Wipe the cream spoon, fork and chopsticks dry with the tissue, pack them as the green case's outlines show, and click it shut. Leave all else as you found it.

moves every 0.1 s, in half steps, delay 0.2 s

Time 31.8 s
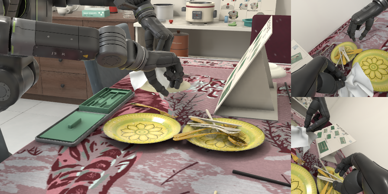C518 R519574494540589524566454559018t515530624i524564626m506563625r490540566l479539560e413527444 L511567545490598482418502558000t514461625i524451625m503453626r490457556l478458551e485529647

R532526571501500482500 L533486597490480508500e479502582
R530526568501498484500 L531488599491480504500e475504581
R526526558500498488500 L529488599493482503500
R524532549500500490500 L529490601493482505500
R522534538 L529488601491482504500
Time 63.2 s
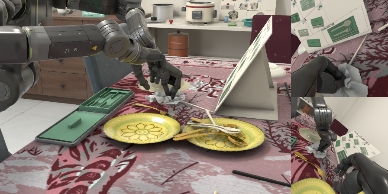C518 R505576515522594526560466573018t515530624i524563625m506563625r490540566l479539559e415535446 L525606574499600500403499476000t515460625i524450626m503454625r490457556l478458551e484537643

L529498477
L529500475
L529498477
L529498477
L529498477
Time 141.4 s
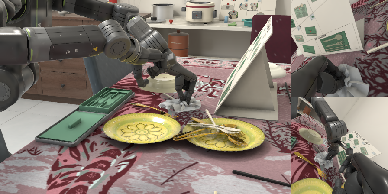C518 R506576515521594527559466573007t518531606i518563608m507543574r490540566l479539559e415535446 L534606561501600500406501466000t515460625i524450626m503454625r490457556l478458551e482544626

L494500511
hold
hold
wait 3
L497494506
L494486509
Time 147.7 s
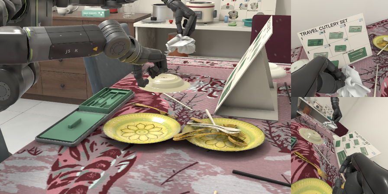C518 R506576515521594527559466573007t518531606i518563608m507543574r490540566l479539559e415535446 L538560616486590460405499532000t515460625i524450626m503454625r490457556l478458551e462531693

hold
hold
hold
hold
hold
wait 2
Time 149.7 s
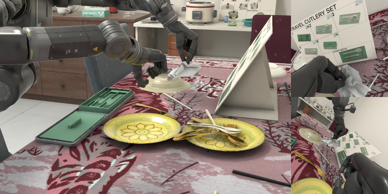C518 R506576515521594527559466573007t518531606i518563608m507543574r490540566l479539559e415535446 L536578575498599486401496487000t515460625i524450626m503454625r490457556l478458551e484531650

L496542434516474499500
L496548455511484498500
L496554475
L498556489
L498554500500500500500
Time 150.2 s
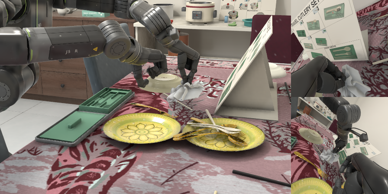C518 R506576514521594527559466573007t518531606i518563608m507543574r490540566l479539559e415535446 L536591557500600500406500466000t515459625i524450626m503454625r490457556l478458551e483536623

L498546502
L498536502e489532492
L498528502
L498522500
L503512494
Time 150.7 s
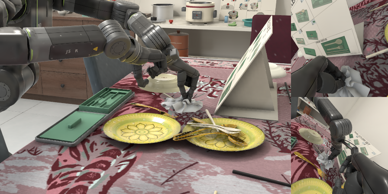C518 R506576515521594527559466573007t518531606i518563608m507543574r490540566l479539559e415535446 L536603557500600500406500466000t515459625i524450626m503454625r490457556l478458551e481544621

L506504489
L507502483
L508502479
L510502477
L510502477
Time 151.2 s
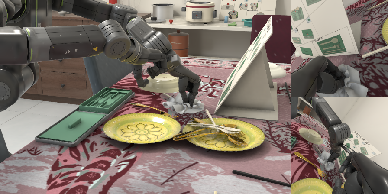C518 R506576515521594527559466573007t518531606i518563608m507543574r490540566l479539559e415535446 L537606554500600500406500466000t515459625i524450626m503454625r490457556l478458551e479545616

L508502479
L505502483
L498500498
L492500513
L490500523
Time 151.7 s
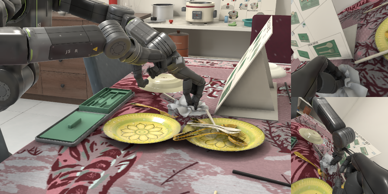C518 R506576515521594527559466573007t518531606i518563608m507543574r490540566l479539559e416535446 L540606548500600500406500466000t515459625i524450626m503454625r490457556l478458551e477544609

L487500526
L487500528
L485500528
L488500524
L491500517
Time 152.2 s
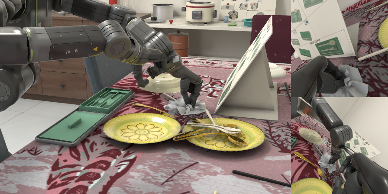C518 R506576515521594527559466573007t518531606i518563608m507543574r490540566l479539559e416535446 L537606553500600500406500466000t515459625i524450626m503454625r490457556l478458551e480545617

L498500502
L504502489
L508502479
L510502477
L510502477
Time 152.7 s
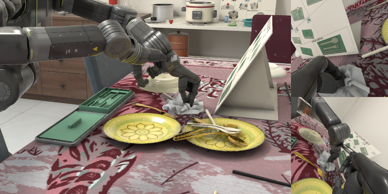C518 R506576515521594527559466573007t518531606i518563608m507543574r490540566l479539559e416535446 L537606554500600500406500466000t515459625i524450626m503454625r490457556l478458551e479545616

L510502479
L504502487
hold
L495500507
L489500518e510498524
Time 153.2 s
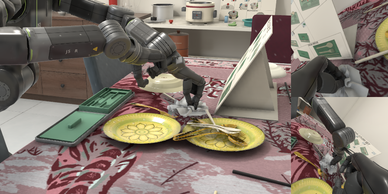C518 R506576515521594527559466573007t518531606i518563608m507543574r490540566l479539559e416535446 L540606549500600500406500466000t515459625i524450626m503454625r490457556l478458551e477545609

L487500526e512498533
L487500528
L485500528
L485498528
L488492522
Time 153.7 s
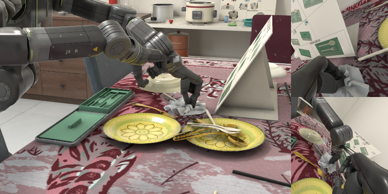C518 R506576515521594527559466573007t518531606i518563608m507543574r490540566l479539559e416535446 L537606553500600500406500466000t515459625i524450626m503454625r490457556l478458551e480545617

L491482515
L497466506
L497454504
L498438502
L498424502e509458504
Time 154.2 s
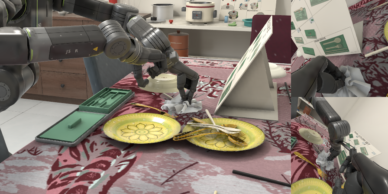C518 R506576515521594527559466573007t518531606i518563608m507543574r490540566l479539559e415535446 L536602557500600500406500466000t515459625i524450626m503454625r490457556l478458551e482543622

L499410504e511448506
L500404512500502500500e510450514
L498416532494510501500e512464549
L500432557488518500500e510476589
L501454584484526501500e502494624
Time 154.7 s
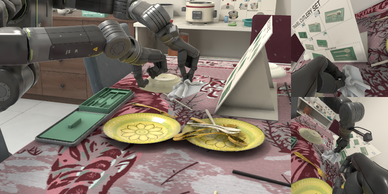C518 R506576514521594527559466573007t518531606i518563608m507543574r490540566l479539559e415535446 L536580558500600499405500467000t515459625i524450626m503454625r490457556l478458551e484532628

L503464598480530500500e491502641
L502472602477532502500e477508642
L504472604478532500500e465508638
L504470604478532500500
L502472602478532500500
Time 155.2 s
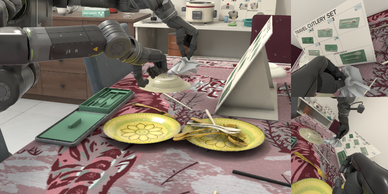C518 R506576515521594527559466573007t518531606i518563608m507543574r490540566l479539559e415535446 L536570580498598483400496492000t515459625i524450626m503454625r490457556l478458551e481531663

L502470602478532500500
L502472602480532500500
L504472602478532500500
L505474598480530500500
L503482563486520500500e470500533
